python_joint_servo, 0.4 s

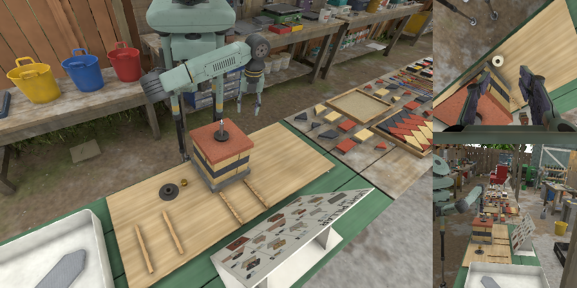R joints 30 108 -59 121 -58 105 -66, 500 203 233, 0 0 -100, 22 97 0, 57. Torso joints 618. Base. Camera 1176 -16 715, -70 9 -70, 12 99 1
arm.servo_j([0.517, 1.893, -1.032, 2.106, -1.004, 1.834, -1.160])
arm.gripper.move(0.057)
torso.move(0.618)
base.move(0.000, 0.000, 0.000)

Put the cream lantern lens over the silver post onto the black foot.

arm.servo_j([0.626, 1.763, -1.232, 2.310, -1.203, 1.683, -1.746])
